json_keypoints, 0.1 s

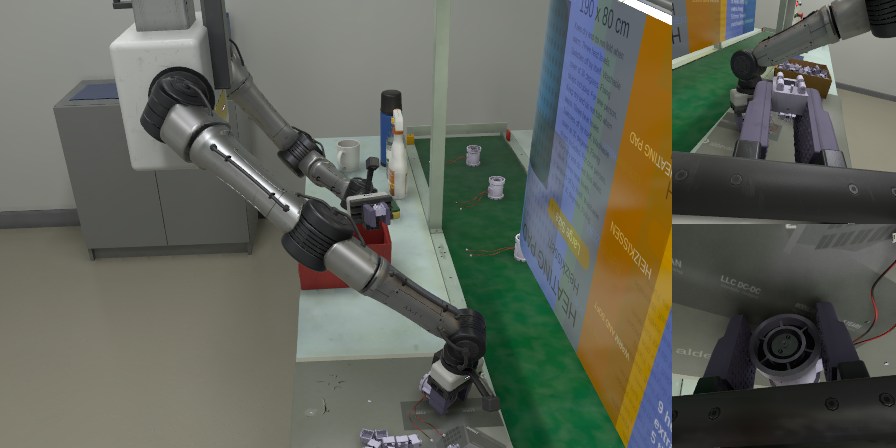R 544 -473 773, -12 15 -98, -79 -61 0, 49. L 434 -180 1028, 20 -96 19, -98 -21 0, 21. Base. Camera 327 -1498 1712, 1 88 -47, 100 -3 -4
{"right": {"points": [558.4, -490.9, 890.5, 571.6, -451.9, 772.6, 517.1, -494.2, 772.8]}, "left": {"points": [409.7, -64.7, 1004.7, 413.9, -184.2, 1027.6, 454.2, -175.6, 1027.8]}, "base": [0.0, 0.0, 0.000]}

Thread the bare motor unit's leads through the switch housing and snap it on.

{"right": {"points": [558.4, -490.8, 896.5, 567.8, -454.8, 778.6, 520.9, -491.2, 778.8]}, "left": {"points": [409.7, -64.7, 1004.7, 424.3, -182.0, 1027.7, 443.8, -177.8, 1027.8]}, "base": [-0.1, 0.1, 0.000]}
